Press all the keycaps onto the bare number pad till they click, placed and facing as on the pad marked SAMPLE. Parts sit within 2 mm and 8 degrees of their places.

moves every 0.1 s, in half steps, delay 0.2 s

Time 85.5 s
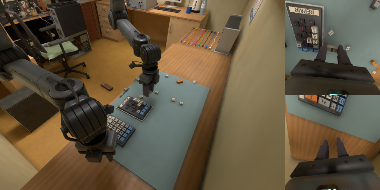C545 R472612290500600500600500498028e397556339 L503620371501600500556500583035e468556454

L441506485
L464510491500498500500
L483508496
hold
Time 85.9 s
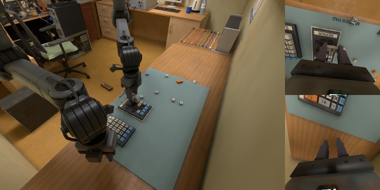C545 R472612290500600500600500498028e397556339 L486621367500600500552500585035e470556455

hold
hold
hold
L502506499500498500490
L502514499
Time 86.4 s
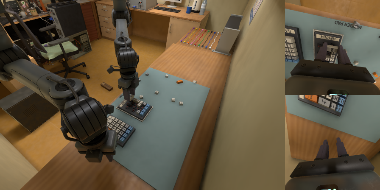C545 R472612290500600500600500498028e397556339 L485622366500600500552500585035e470556455

L500516500
L500516500
L500516500
L500518500
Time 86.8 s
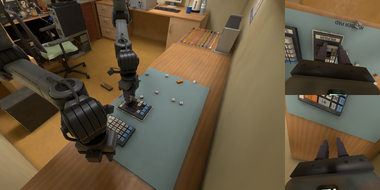C545 R472612290500600500600500498028e397556339 L485626366500600500551500586035e470556454

L500518500
L500522500
L500522500
hold
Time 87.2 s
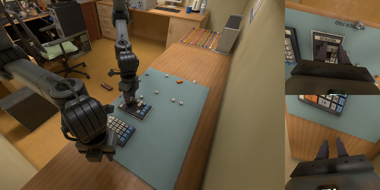C545 R472612290500600500600500498028e397556340 L485626366500600500551500586035e469556454

hold
L500510500
L500500500500500500510
L500496500500500500506
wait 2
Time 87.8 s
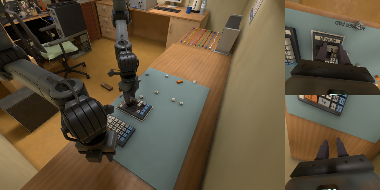C545 R472612289500600500600500498028e397556339 L485626366500600500551500586035e470556454

hold
hold
hold
L500490500
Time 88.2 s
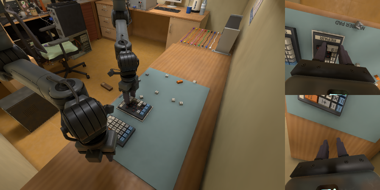C545 R472612290500600500600500498028e397556339 L485626366500600500551500586041e470556454

L499478503
L497476511500504500500
L492482526501510502487
L483488548501520502500
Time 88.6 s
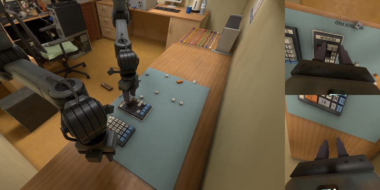C545 R472612289500600500600500498028e397556339 L485623367500600500552500586041e470556456

L475494567500528500500
L473508578500530500500
L473520575500528500500
L480522555500522500500
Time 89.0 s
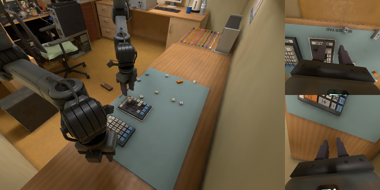C545 R472612290500600500600500498028e397556339 L480621381500600500567500574028e468552469

L488518533500514500500
L495512515
hold
hold
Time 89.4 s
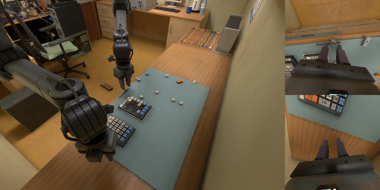C545 R472612290500600500600500498028e397556339 L477625389500600500575500566028e469548477

hold
L502510499
L501518502
L500522500
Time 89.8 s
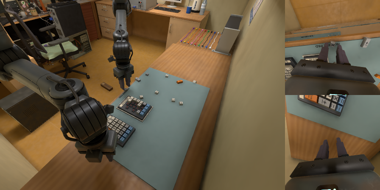C545 R472612290500600500600500498028e397556339 L477626389500600500575500566028e468549477

L500524500
L500516500
L500508500500500500482
hold
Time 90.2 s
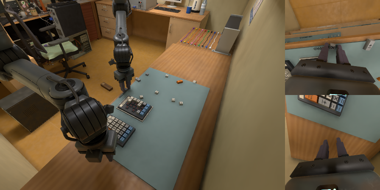C545 R472612289500600500600500498028e397556339 L477630389500600500575500566028e468549476

hold
hold
hold
hold
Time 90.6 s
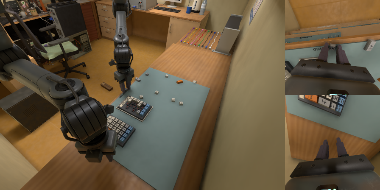C545 R472612290500600500600500498028e397556339 L477631389500600500575500566018e468549476

hold
L500492500
L502480499500502500500
L507464489500512500500
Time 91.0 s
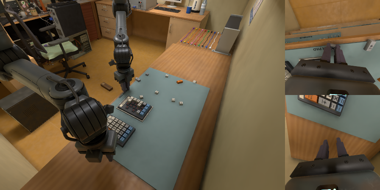C545 R472612290500600500600500498028e397556339 L477630389500600500575500566016e468549476

L515456472500526500500
L530462442500550500500
L545474416500574500500
L558486396500592500500
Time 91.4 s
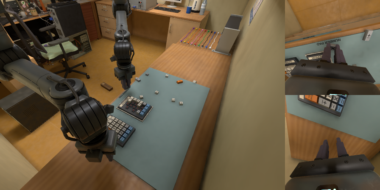C545 R472612290500600500600500498028e397556339 L481622383500600500588500548016e468551471

L564496386500602500500
L560500392500598500500
L551500407500584500500
L536506436500560500500
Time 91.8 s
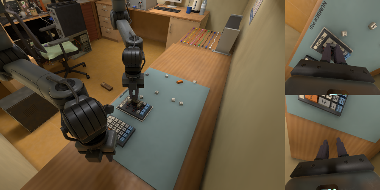C545 R472612289500600500600500498028e396556339 L494620359500600500598500478016e471557445

L519510462500536500500
L509508485500516500500
L502502496
hold
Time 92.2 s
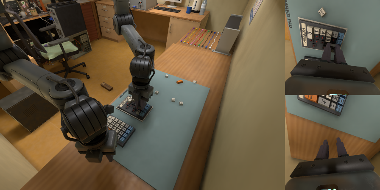C545 R472612290500600500600500498028e396556339 L499622350500600500586500448016e476557434

hold
hold
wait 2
L500506500
L499510498
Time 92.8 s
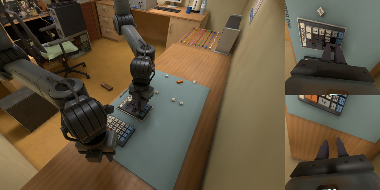C545 R472612290500600500600500498028e397556339 L499622350500600500586500449016e476557434

L499510498
L500508500
hold
L500502500500500500510
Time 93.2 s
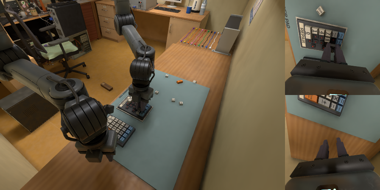C545 R472612290500600500600500498028e397556339 L499624349500600500586500449016e477557434

L500502500500500500506
hold
L500500500
hold
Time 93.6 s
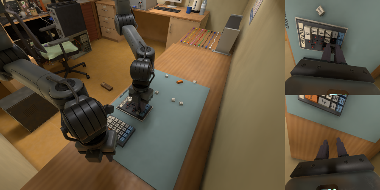C545 R472612290500600500600500498028e397556339 L499624349500600500586500449021e478557434

hold
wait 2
L500496500
L500492500499500498478
L500494500
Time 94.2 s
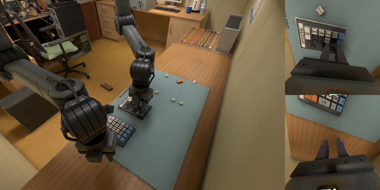C545 R472612290500600500600500498028e397556339 L499624349500600500586500449022e477557434

hold
hold
hold
hold
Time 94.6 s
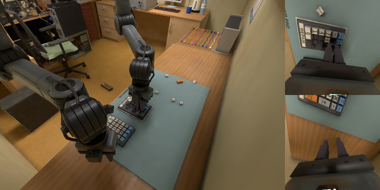C545 R472612290500600500600500498028e397556339 L499623349501600500586499449000e477557434

hold
L500504500
L500508500
L500512500
L500514500
